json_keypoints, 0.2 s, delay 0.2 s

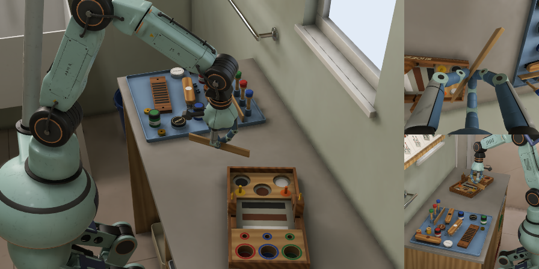R 387 -166 137, 5 14 -99, 63 76 14, 3, tips 0 -12 146, 6 5 144, -6 5 144. Base. Camera -55 -1416 1189, 24 75 -61, 95 -30 0
{"arm": {"points": [381.2, -183.3, 255.4, 379.6, -174.9, 135.2, 393.8, -157.7, 138.3], "thumb": [0.0, -12.4, 146.1], "index": [6.3, 4.9, 144.2], "middle": [-5.8, 4.8, 144.3]}, "base": [0.0, 0.0, 0.000]}

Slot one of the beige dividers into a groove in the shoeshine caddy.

{"arm": {"points": [406.4, -287.5, 261.5, 408.1, -276.7, 141.6, 417.7, -259.4, 145.0], "thumb": [0.0, -1.4, 140.0], "index": [-2.2, -1.1, 138.5], "middle": [2.9, -2.1, 137.9]}}
